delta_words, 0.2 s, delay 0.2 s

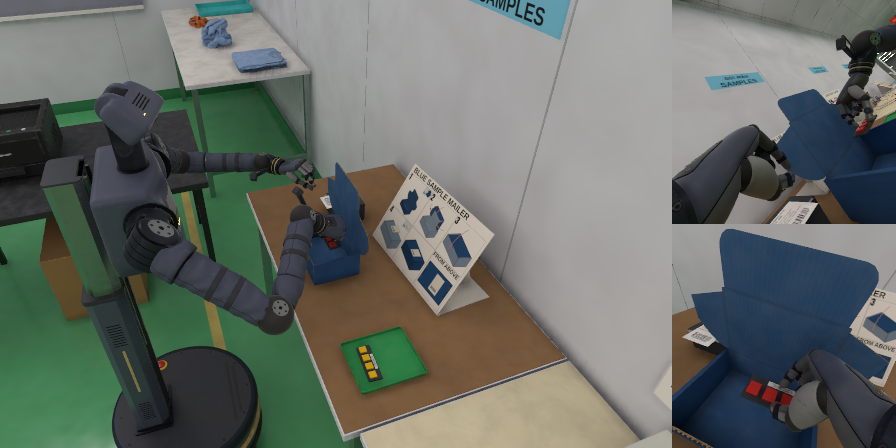R -22 999 1248, -10 91 41, 93 -5 35, 12, tips 16 28 124, 15 66 125, 7 45 63, -10 43 56, -22 42 51. L -89 970 1493, 72 56 -41, -49 83 28, 0, tips 15 -37 124, 16 -56 125, 6 -43 74, -10 -40 66, -22 -39 60. Base. Camera 1131, 0 61 79, 100 0 0

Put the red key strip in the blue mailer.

R left 6 down 16 away 58 cw 1 tipright 1 close 12t500508498i501491497m500500500r500500501l500500500 L right 0t500499500i500500500m500500501r500500500l500500500 B500500500
